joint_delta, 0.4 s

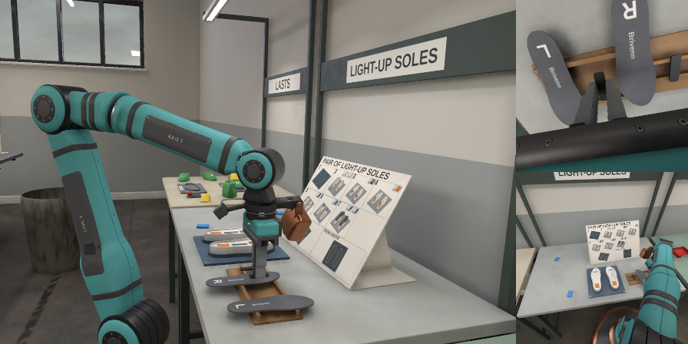R joints 60 -25 131 0 73 -38, 228 -289 62, 0 0 -100, 37 93 0, 13. Camera -291 -914 398, 62 77 -15, 78 -63 2

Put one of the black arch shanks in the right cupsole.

R343450498500553662496
